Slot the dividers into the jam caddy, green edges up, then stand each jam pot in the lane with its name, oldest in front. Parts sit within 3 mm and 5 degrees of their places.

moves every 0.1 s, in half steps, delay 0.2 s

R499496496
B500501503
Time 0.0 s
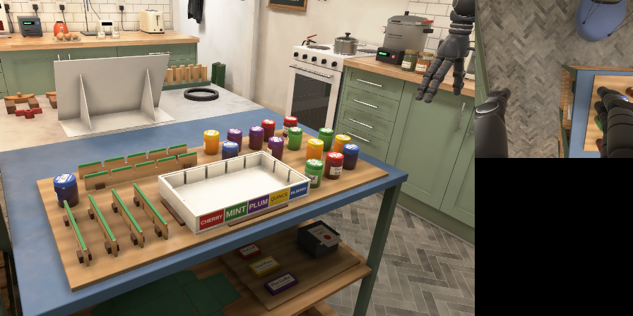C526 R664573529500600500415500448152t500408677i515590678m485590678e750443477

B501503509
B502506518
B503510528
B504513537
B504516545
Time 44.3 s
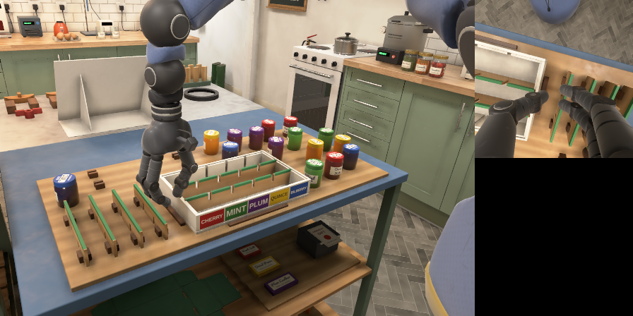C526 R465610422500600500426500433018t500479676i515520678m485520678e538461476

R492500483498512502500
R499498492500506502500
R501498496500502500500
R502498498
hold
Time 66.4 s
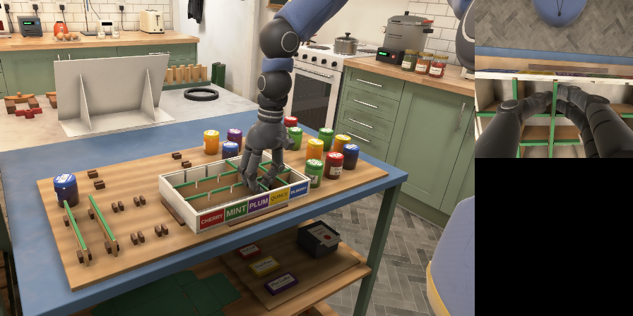C526 R519620452495600496417494445000t500489676i515511677m485511677e595455482

hold
R502504498t500514494i500488495m500488495
Rt500500499i500499500m500499500
Rt500498500i500501500m500501500
R502500498t500497500i500503500m500503500
R504480498t500497500i500504500m500504500
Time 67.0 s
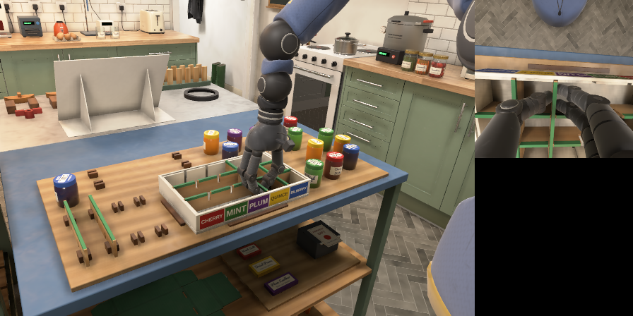C526 R519620452495600496417494445002t500487676i515511678m485511678e595456482

R501456496t500494500i500507500m500507500
R491446489t500494500
R473450479
R445470463500500498500
R421488448
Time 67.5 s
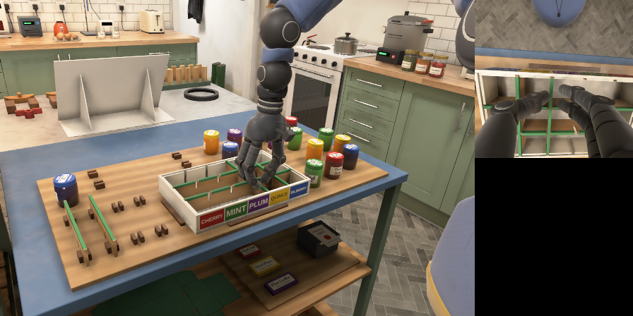C526 R517611450495600497417494445017t500480676i515519678m485519678e597451480

R410498443502500498500
R410498443
R427498447502500498500
R442496457
R451496464t500500501
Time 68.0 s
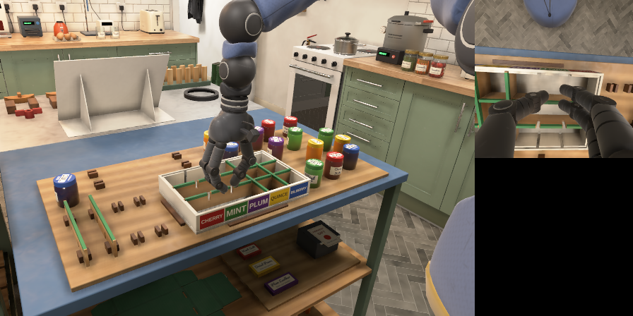C526 R496610438496600497417495445018t500479676i515519678m485519678e584470487

R457498467e463598513
R471500478502500500500e469574506
R486498488e486544504
R493496491e496528502
R493496491e496524502
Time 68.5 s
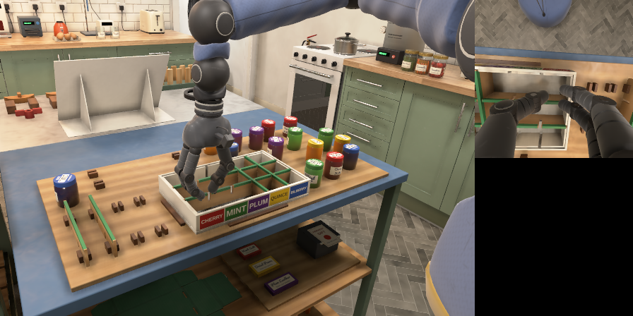C526 R485610430497600498416496445018t500479677i515519678m485520678e572497492

R495498493e492524499
R495498495e496514501
R496498497e498494500
R494494497500502500500e492470497
R495496495e487462496
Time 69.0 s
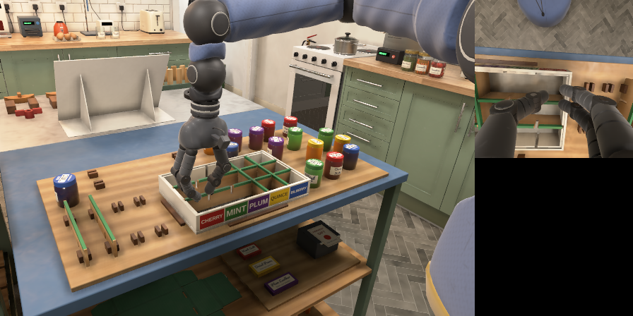C526 R483610429497600498416496445018t500479677i515519678m485520678e571506493

R493496491e485464496
R490498487e483472496
R488498485500498500500e481480496
R489498489e483488496
R493498493e494494499
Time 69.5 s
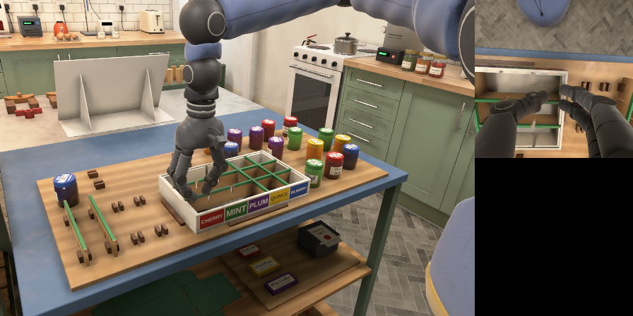C526 R481610428498600498416497445018t500479677i515519678m485520678e565494491

R493496495e496492499
R493496493e492490497
R493496491
R493498491
R493498493
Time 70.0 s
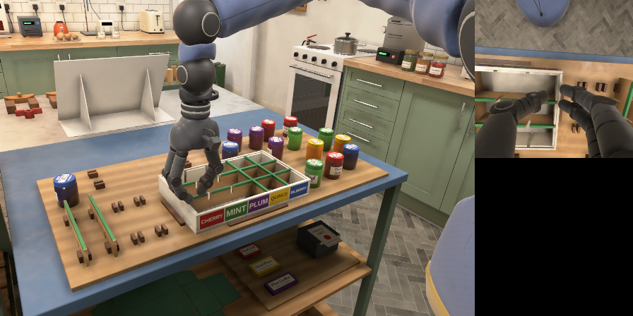C526 R479610426498600498416497445018t500479677i515519678m485520678e561488490

R493496493
R493496493e491484495
R495496493
R493496493
R489496489
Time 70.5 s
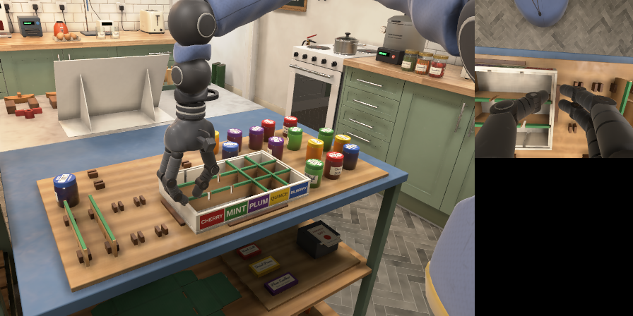C526 R476610425498600498416497445018t500479677i515519678m485520678e557483488

R471498480
R456496469502500500500
R449496464
R438496458500500500500
R427496449500500498500
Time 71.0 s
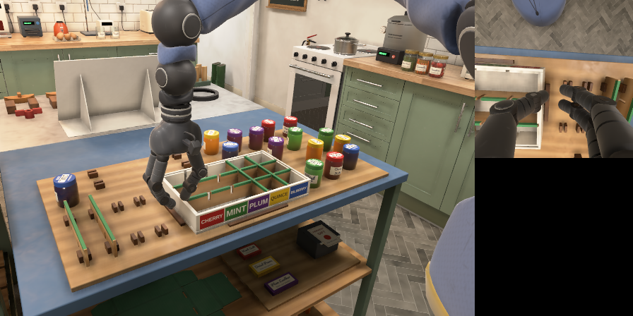C526 R469610420498600499416498445018t500479677i515519678m485520678e545473483

R416496444
R414496440
R422496445
R438496458500500500500
R458498471
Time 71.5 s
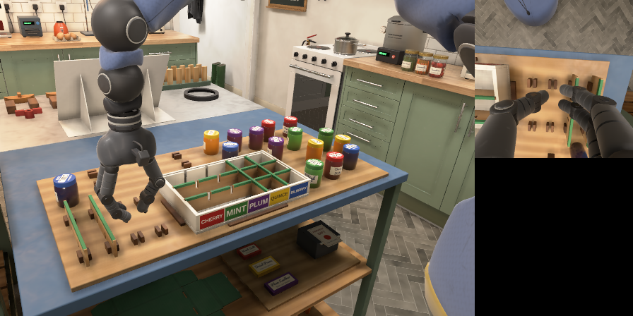C526 R447610406500600500416500445018t500479677i515519678m485520678e517460466

R478500485
R493500493
hold
R502496498
hold
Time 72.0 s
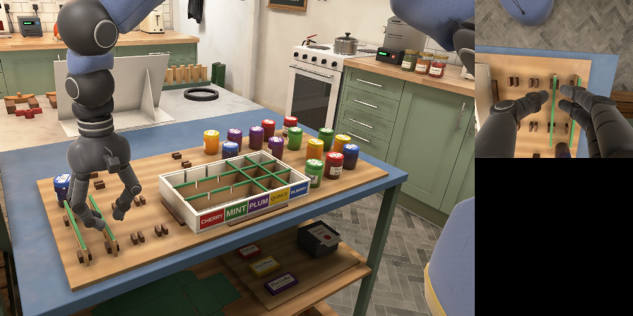C526 R439611401501600500416500445018t500479677i515519678m485520678e506458457

hold
hold
R502512498t500503499i500499500m500499500
R502528498t500508497i500495498m500495498
R502538500t500503499i500498500m500498500
R500536500500500502500t500507497i500494498m500494498
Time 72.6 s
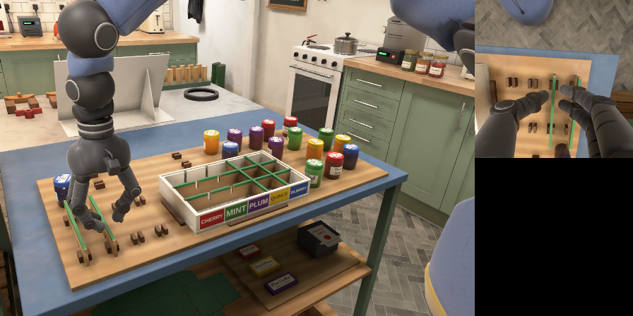C526 R439613401500600500416500445016t500480677i515519678m485519678e505459457

R502530498t500497501i500501501m500501501
R504518498
R504508498t500495502
hold
R502496498
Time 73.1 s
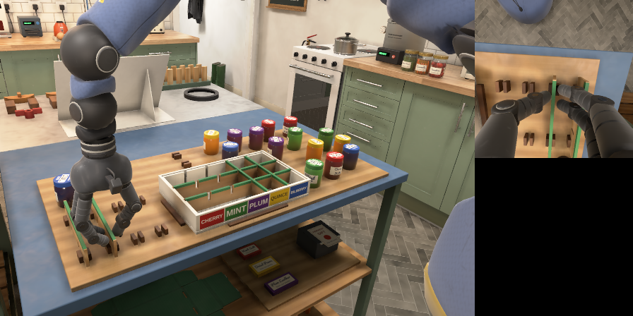C526 R438621401500600500416500445012t500483676i515517678m485517678e501463456

hold
hold
hold
hold
R502498498t500504500i500496500m500496500
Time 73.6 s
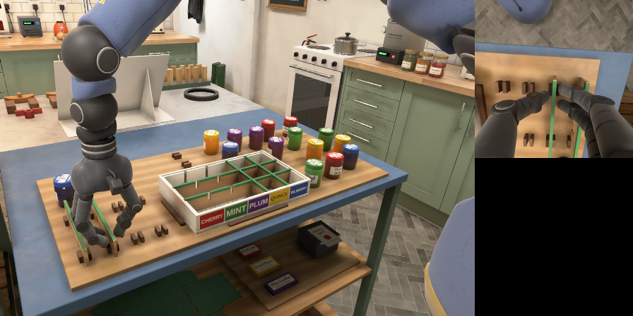C526 R438621401500600500416500445014t500481676i515517678m485517678e501463457

R502502498
Rt500504500i500495500m500496500
R502500498t500504500i500495500m500495500
Rt500504500i500495500
Rt500501500i500495500m500495500
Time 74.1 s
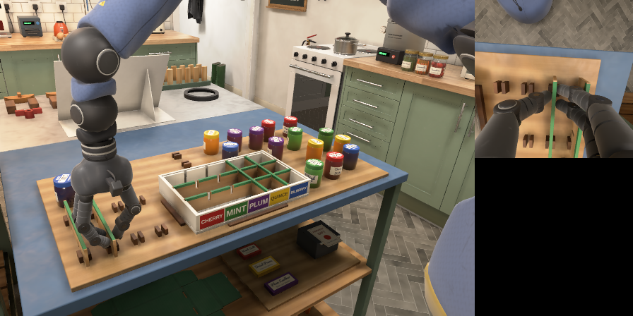C526 R438622401500600500416500445006t500485676i515513678m485514678e501464456

Rt500505498i500496498m500496498
R502494500t500516492i500488494m500488494
R502482500t500527485i500480490m500481490
R504464499t500529483i500478489m500478489
R514440502
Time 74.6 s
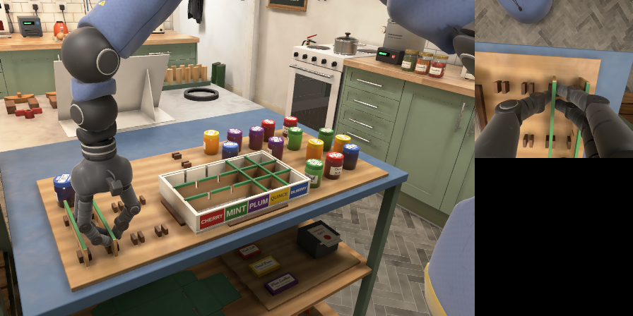C526 R438621401500600500416500445001t500487676i515510678m485510677e501464456

R528422513i500478489
R552430530e579488550
R577450547500500502500e601510568
R590474557
R592488557498500500500
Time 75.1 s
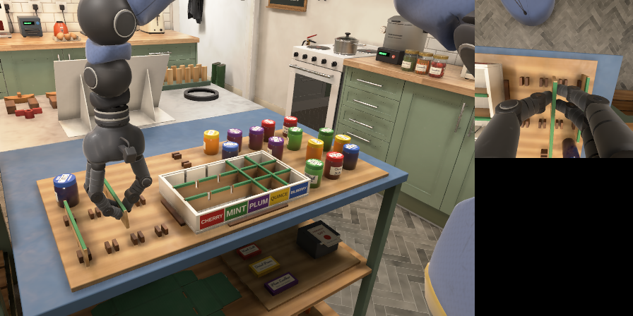C526 R446606406499600500416499445000t500488675i515510677m485510677e514458463

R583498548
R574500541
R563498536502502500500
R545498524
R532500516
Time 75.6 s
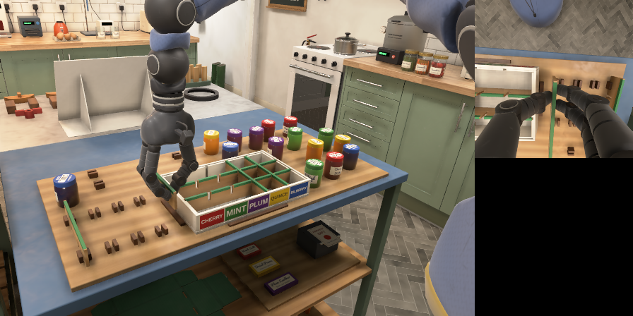C526 R468604420497600498416497445000t500488675i515510677m485510677e544468481

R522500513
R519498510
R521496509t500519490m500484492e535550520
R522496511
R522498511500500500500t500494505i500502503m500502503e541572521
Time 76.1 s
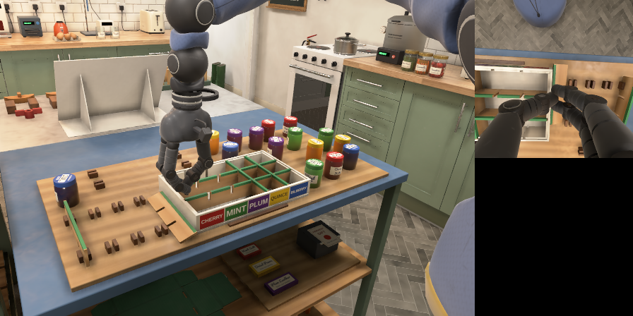C526 R475604424497600498416497446000t500497671i515504675m485504675e556478487

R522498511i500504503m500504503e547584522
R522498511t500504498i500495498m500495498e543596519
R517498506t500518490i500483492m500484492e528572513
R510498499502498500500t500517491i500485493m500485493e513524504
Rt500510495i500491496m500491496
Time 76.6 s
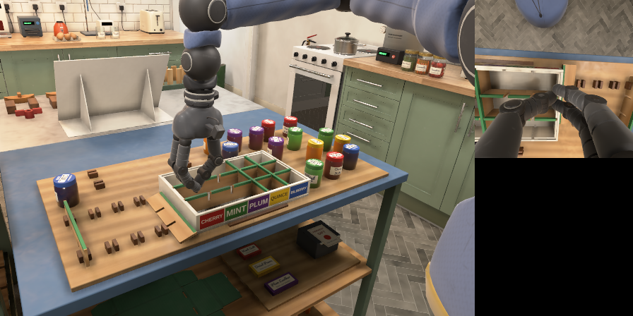C526 R481604428497600497416496446000t500495674i515505676m485505676e569502492

Rt500503499i500496499m500496499
Rt500497501i500501500m500501500
Rt500496502i500502501m500502501
R494498501500506500500t500495501i500504501m500504501
R479496509500516500500t500485502i500513502m500513502e485460494
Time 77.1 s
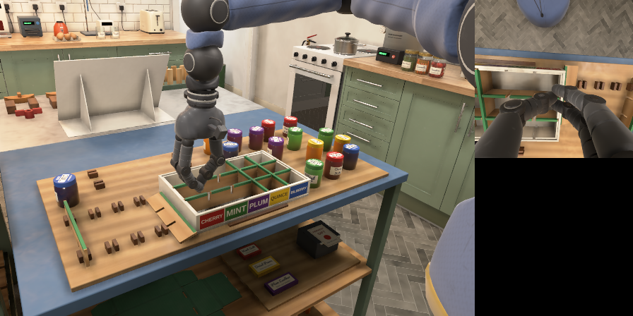C526 R482604428497600498417496445000t500494674i515505677m485506677e569501492

R464496517500526500500t500476502i500520501m500520501e472426487
R452496522500532502500t500473501i500526500m500526500e470418484
R447496529501536504500i500521500m500521500e472446485
R448496531498538502500i500513500m500513500
R449496531498536502500t500497500i500505500m500505500
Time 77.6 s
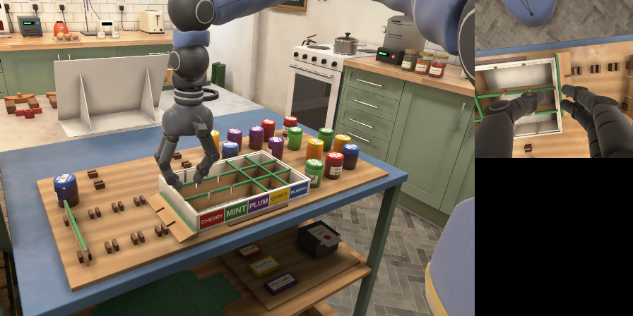C526 R473604432496600499407496463036t500468677i515527678m485527678e562484489

R451498530501536504500
R451496526501536504500
R451496526500536502500
R449494529500536502500
R449496529500536502500
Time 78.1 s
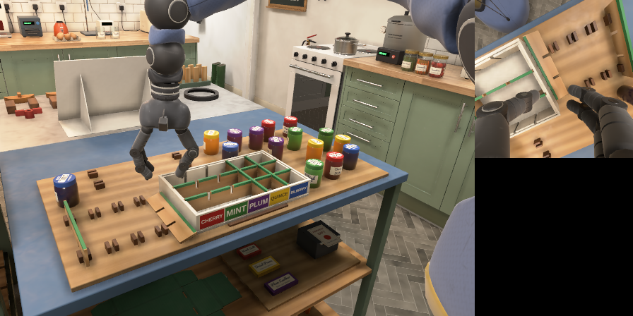C526 R459604441495600500400495497050t500463677i515535678m485535678e553476486

R453496526500534502500
R457496524501530504500
R468504518501528504500
R485522510500526502500
R496536502500524502500
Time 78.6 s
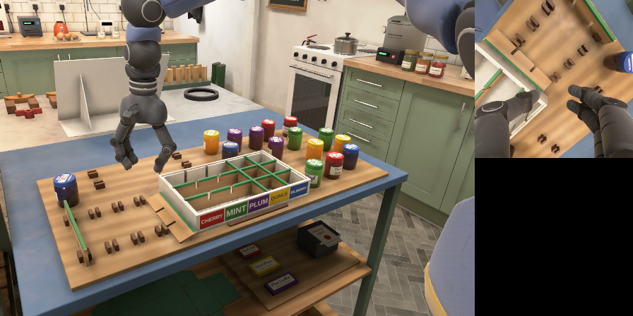C526 R446604449494600502404494528050t500463677i515535678m485535678e543471482

R500544500500520502500
R502538498500514502500
R504524498
R501510496
hold
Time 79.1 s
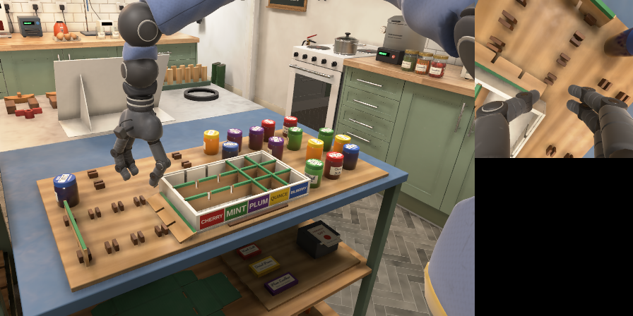C526 R444615450494600503411494545050t500463677i515535678m485536678e538474481

hold
hold
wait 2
R504514499
R504530499
R504536498
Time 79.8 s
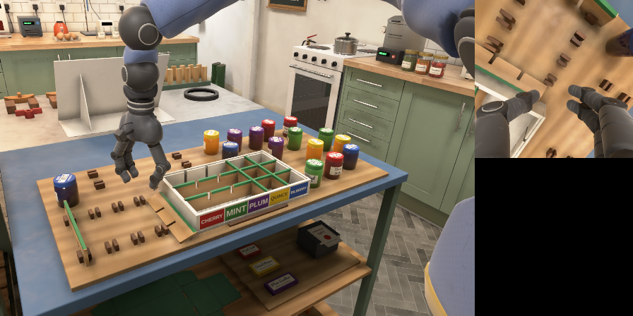C526 R444616450494600503411493545050t500463677i515535678m485536678e538474481

R501528496
R504520498
R502512500
R499512508
R492512517
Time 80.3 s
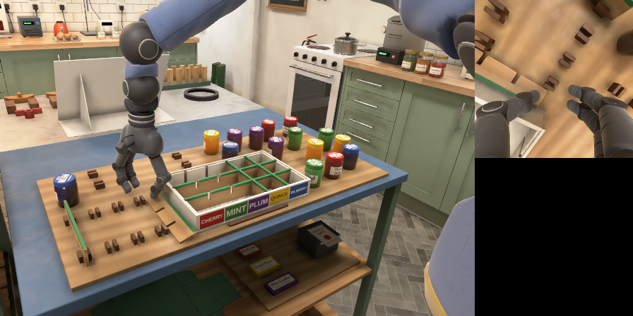C526 R444623450494600503411494545050t500464676i515535678m485536678e534476480

R485512528
R482514535
R479510541
R476506547t500499502
R470500548t500500501
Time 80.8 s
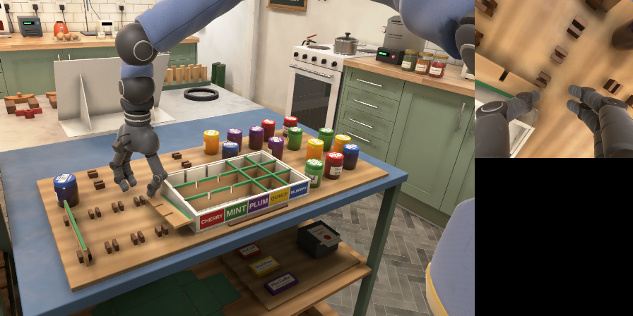C526 R441624454495600502411495545049t500464676i515535678m485536678e532477479

R468494546
R470496546t500501499
R470496548
R468496548
R468494548
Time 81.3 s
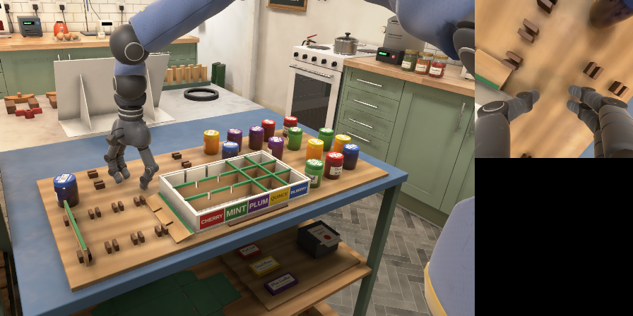C526 R433626468495600503411494545050t500463677i515535678m485535678e528477477

R470496548
R470494546
R472496546
R471494544
R478496533
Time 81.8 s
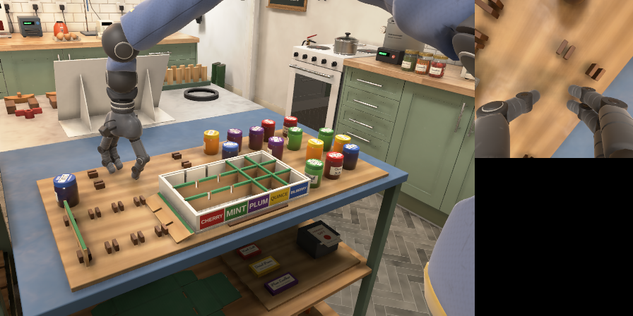C526 R424626481494600503411494545050t500463676i515535678m485535678e521477474

R484496520
R495496509
hold
hold
hold
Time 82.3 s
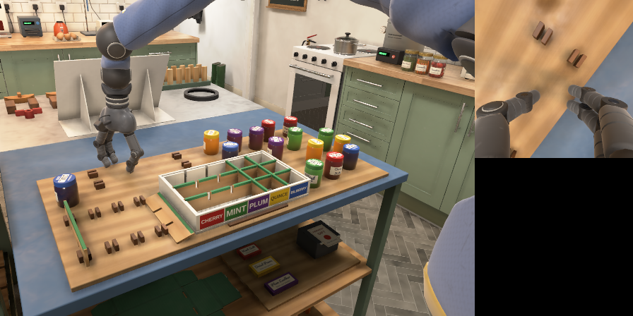C526 R418626489494600503411494545050t500463676i515535678m485536678e516478472

R502476500
R502456500500498500500
R505448495500488500500
R511452491502474498500
R516458486502466498500
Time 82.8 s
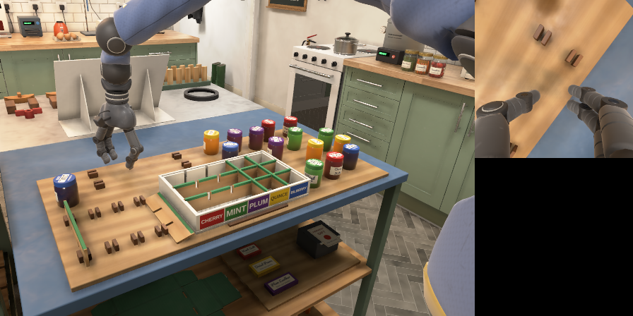C526 R418622490494600503411493544050t500463676i515535678m485535678e518476472

R520464479499462496500
R525474475499462496500
R528478470501462496500
R532482470501462496500
R530484470500462498500
